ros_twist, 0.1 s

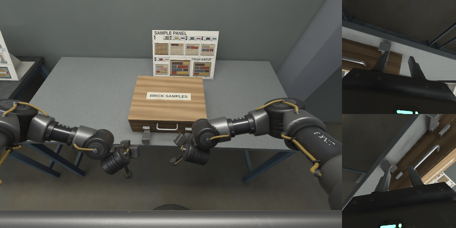R 460 -58 100, 61 13 -78, 39 81 44, 48. L 438 182 82, 60 -2 -80, -2 100 -4, 53. Base. Head 0 54. Camera 123 0 782, 58 0 -81, 0 -100 0

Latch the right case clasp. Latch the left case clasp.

right_twist: {linear: {x: -0.020, y: -0.038, z: -0.046}, angular: {x: -0.57, y: -0.11, z: 0.48}}
right_gripper: {position: 0.048}
left_twist: {linear: {x: 0.031, y: -0.062, z: -0.028}, angular: {x: 0.01, y: -0.16, z: -0.06}}
left_gripper: {position: 0.053}
cmd_vel: {linear: {x: 0.000, y: 0.000}, angular: {z: 0.00}}
head: {pan: 0.00, tilt: 0.00}
